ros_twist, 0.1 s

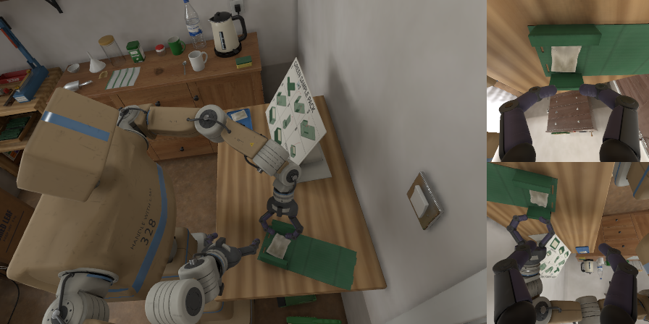R 334 -91 209, 16 63 -76, -97 24 0, 103, tips 0 -60 146, 0 59 147. L 454 -43 80, -17 -44 -88, 93 -37 1, 32, tips 0 25 130, 0 -24 131. Base. Camera 464 -380 922, -11 61 -79, 99 -3 -16

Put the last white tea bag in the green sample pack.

right_twist: {linear: {x: 0.000, y: 0.000, z: 0.000}, angular: {x: 0.00, y: 0.00, z: 0.00}}
right_gripper: {position: 0.103}
right_thumb: {thumb_x: 0.000, thumb_y: 0.000, thumb_z: 0.000}
right_index: {index_x: 0.000, index_y: 0.000, index_z: 0.000}
left_twist: {linear: {x: -0.003, y: 0.076, z: 0.017}, angular: {x: 0.01, y: -0.04, z: -0.07}}
left_gripper: {position: 0.032}
left_thumb: {thumb_x: 0.000, thumb_y: 0.000, thumb_z: 0.000}
left_index: {index_x: 0.000, index_y: 0.000, index_z: 0.000}
cmd_vel: {linear: {x: 0.000, y: 0.000}, angular: {z: 0.00}}
